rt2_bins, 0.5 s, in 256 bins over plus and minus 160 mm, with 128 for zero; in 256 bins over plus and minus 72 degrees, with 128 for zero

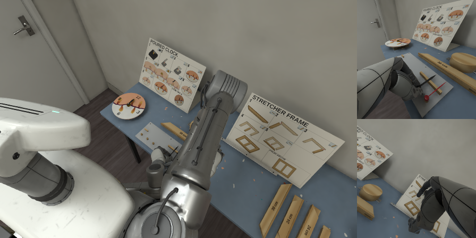R 457 -232 192, 52 -9 -85, 84 -11 53, 41, tips 12 11 130, 16 90 132, 6 47 80, -11 44 72. L 432 -18 24, 47 -24 -85, -48 -88 -2, 0, tips 16 -38 135, 17 -61 136, 7 -48 74, -11 -44 66. Base. Camera 65 -276 1004, 50 27 -82, 47 -88 -1

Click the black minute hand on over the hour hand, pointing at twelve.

0 128 128 128 128 128 128 154 128 128 128 128 128 128 128 128 128 128 128 128 133 140 146 128 128 128 254 127 128 127 128 128 128 128 128 124 128 127 125 128 128 128
